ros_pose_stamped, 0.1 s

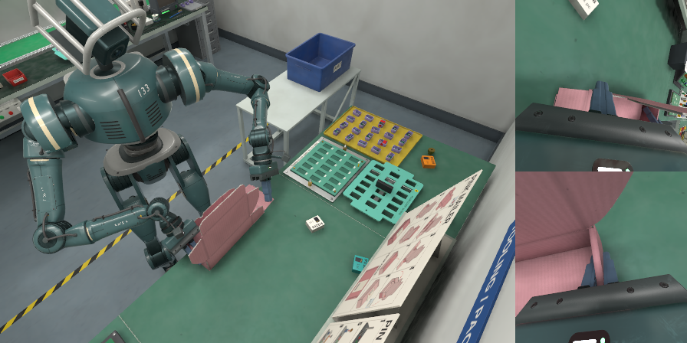R 465 -14 827, 64 20 -74, 30 -95 1, 9. L 422 282 874, 60 -27 -76, 27 -82 50, 0. Base. Camera 991 -72 1755, -58 33 -74, 55 84 -6
right_pose: {position: {x: 0.4646, y: -0.0135, z: 0.8268}, orientation: {x: -0.922, y: -0.145, z: -0.354, w: 0.051}}
right_gripper: {position: 0.0092}
left_pose: {position: {x: 0.4220, y: 0.2824, z: 0.8741}, orientation: {x: 0.913, y: 0.213, z: 0.278, w: 0.212}}
left_gripper: {position: 0.0000}
base: {forward: 0.0000, left: 0.0000, turn_left: 0.000}

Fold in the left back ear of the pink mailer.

right_pose: {position: {x: 0.4636, y: -0.0122, z: 0.8150}, orientation: {x: -0.923, y: -0.146, z: -0.351, w: 0.054}}
right_gripper: {position: 0.0072}
left_pose: {position: {x: 0.4364, y: 0.2620, z: 0.8541}, orientation: {x: 0.913, y: 0.210, z: 0.278, w: 0.210}}
left_gripper: {position: 0.0004}
base: {forward: 0.0000, left: -0.0001, turn_left: 0.000}
